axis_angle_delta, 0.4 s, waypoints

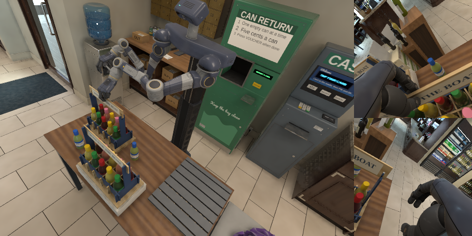R 423 -410 345, 24 0 -97, 97 -4 24, 38, tips 15 20 124, 24 73 125, 7 74 125, -10 40 66, -21 39 60. L 535 -165 304, 7 -1 -100, -96 -27 -7, 1, tips 13 -37 124, 21 -52 126, 7 -54 125, -10 -43 56, -22 -42 51. Base. Camera 836 721 1013, -56 -49 -67, -75 64 15

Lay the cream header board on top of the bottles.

right position: 0.0 0.0 0.0; rotation: -0.98 -0.15 -0.15 0.1; gripper: 3.9; thumb: 0.0 0.0 0.0; middle: 0.0 0.0 0.0; ring: 0.0 0.0 -0.1; little: 0.0 0.0 0.0
left position: 0.0 0.0 -1.4; gripper: 0.0; thumb: 0.5 -2.0 -0.8; index: -0.1 1.4 -0.6; middle: -0.1 0.8 -0.4; ring: 0.0 0.0 0.0; little: 0.0 0.0 0.0
base: 0.0 0.0 0.0
